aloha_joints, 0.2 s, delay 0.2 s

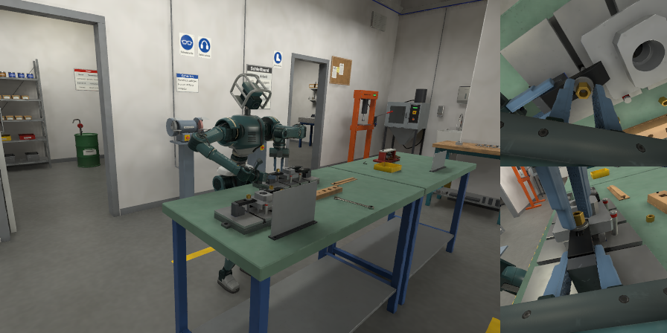R joints 80 74 -111 103 -2 50 -118, 405 -196 75, 11 97 -21, 99 -11 0, 30. L joints 92 -10 -87 72 -89 93 -148, 412 -141 112, 0 0 -100, 76 65 0, 26. Torso joints 399. Base. Camera 1372 -1460 502, -65 73 -23, 74 67 3
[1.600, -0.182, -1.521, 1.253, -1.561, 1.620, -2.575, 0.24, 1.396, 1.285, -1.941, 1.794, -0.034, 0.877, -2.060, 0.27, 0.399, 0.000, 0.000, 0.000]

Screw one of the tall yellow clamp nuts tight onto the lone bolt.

[1.584, -0.186, -1.504, 1.250, -1.583, 1.637, -1.728, 0.24, 1.393, 1.283, -1.940, 1.792, -0.032, 0.875, -2.063, 0.00, 0.400, 0.000, 0.000, 0.000]
